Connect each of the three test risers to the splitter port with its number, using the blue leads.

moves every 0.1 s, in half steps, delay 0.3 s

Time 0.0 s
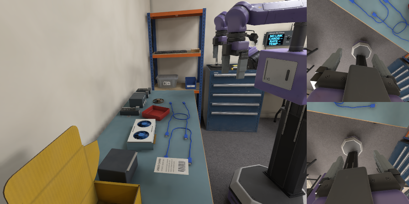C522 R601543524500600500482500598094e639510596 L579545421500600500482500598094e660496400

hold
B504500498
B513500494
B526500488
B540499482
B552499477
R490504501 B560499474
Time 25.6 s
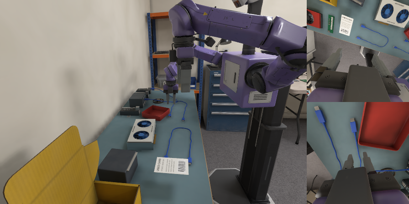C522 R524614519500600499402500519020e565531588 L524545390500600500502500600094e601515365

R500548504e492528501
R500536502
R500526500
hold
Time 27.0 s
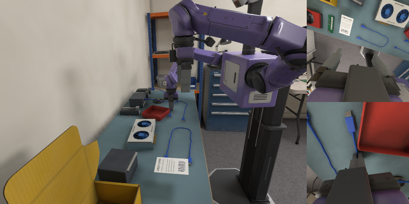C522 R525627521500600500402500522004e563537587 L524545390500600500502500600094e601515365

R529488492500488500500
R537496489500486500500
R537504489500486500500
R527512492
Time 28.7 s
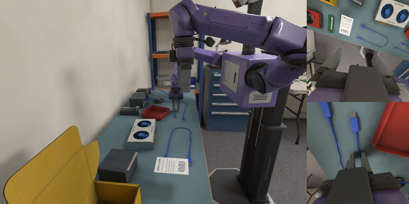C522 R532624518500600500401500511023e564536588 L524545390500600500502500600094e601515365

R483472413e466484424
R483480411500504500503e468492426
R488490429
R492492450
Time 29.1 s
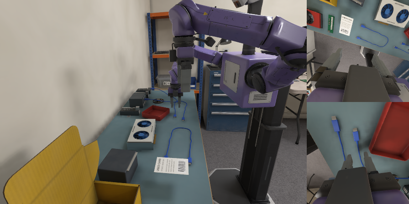C522 R530616508500600500401500513037e562531582 L525545390500600500502500600094e601515365

R496496476
R497498490
hold
hold
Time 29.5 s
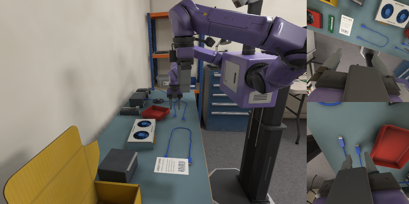C522 R528614496500600500401500514040e557530570 L524545390500600500502500600094e601515365

hold
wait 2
R500514504500500500497
R501532508500500500496
R503556512
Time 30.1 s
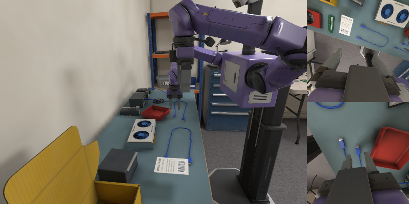C522 R528614496500600500401500514040e557530569 L524545390500600500502500600094e601515365

R503568512e490536505
R503560510
R500544506
R500522502500502500500
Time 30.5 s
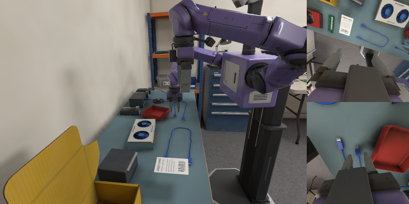C522 R528620497500600500401500514036e556532569 L524545390500600500502500600094e601515365

R500508500500502500464
hold
hold
hold
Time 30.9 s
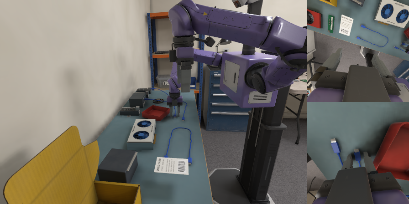C522 R528627498500600500401500515036e554536569 L524545390500600500502500600094e601515365

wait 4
R500498500
R500488502
R498474504500504500500
R495448516500514500500
R490428531500528500500e525458532
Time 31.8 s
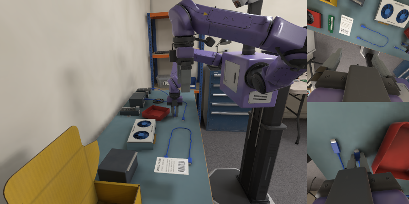C522 R528627498500600500401500515016e554536569 L524545390500600500502500600094e601515365

R484422555500544500500e534456549
R476430578500554498500e541462559
R470456601500560498500e545470567
R463478615500564498500e546486569
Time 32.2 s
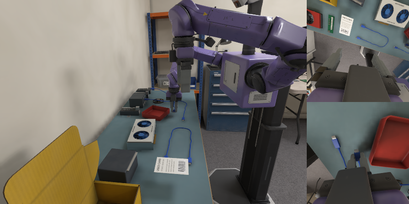C522 R527618501500600500403500525016e557532572 L524545390500600500502500600094e601515365

R462496625502564500500e544498569
R460502628502564500500e543504563
R460504630502564500500e543506559
R460502628502564500500e540508551
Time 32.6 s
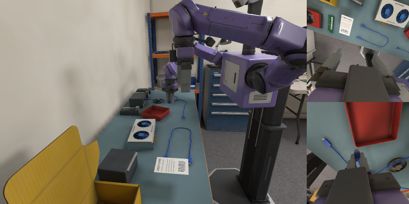C522 R522610519500600499419501558016e564526583 L524545390500600500502500600094e601515365

R460502628502564500500
R460502628502562500500
R460504628500562500500
R460502628500562500500e526514530
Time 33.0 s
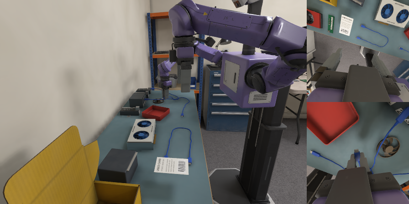C522 R515611542500600500447501585016e572527594 L524545390500600500502500600094e601515365

R460504628502564500500e520516524
R462506627502560500500
R463516619502550500500
R467524609502538500500
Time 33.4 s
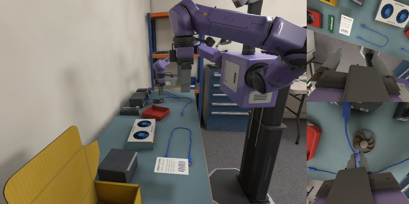C522 R508611564500600499483501599016e578529600 L524545390500600500502500600094e601515365

R474528582502524500500
R482526556
R490516527
R497508512
